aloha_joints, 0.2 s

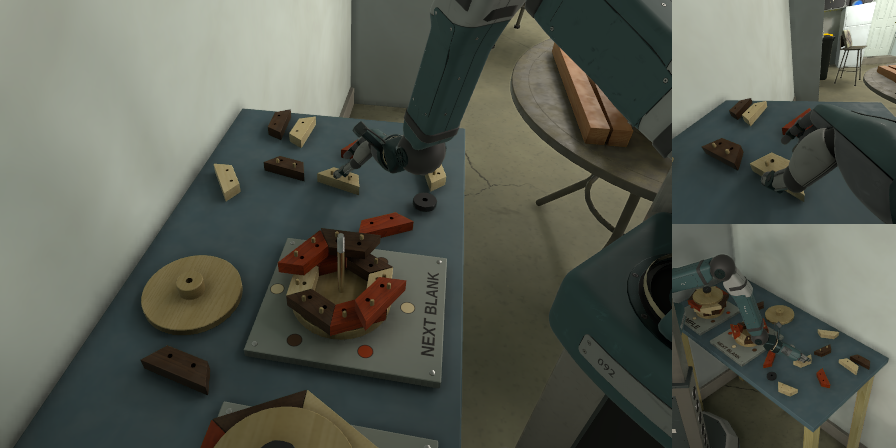R joints 98 60 105 -42 60, 7 -634 52, 45 -57 -69, -79 -62 0, 32, tips 15 14 125, 15 79 125, 6 44 74. Torso joints 759. Base. Camera 490 46 631, -42 -62 -66, -82 57 -1
[1.712, 1.055, 1.826, -0.731, 1.051, 0.34, 0.015, 0.014, 0.125, 0.015, 0.079, 0.125, 0.006, 0.044, 0.074, 0.759, 0.000, 0.000, 0.000]

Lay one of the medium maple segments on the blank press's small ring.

[1.712, 1.057, 1.823, -0.731, 1.051, 0.34, 0.015, 0.014, 0.125, 0.015, 0.080, 0.126, 0.006, 0.044, 0.074, 0.759, 0.000, 0.000, 0.000]
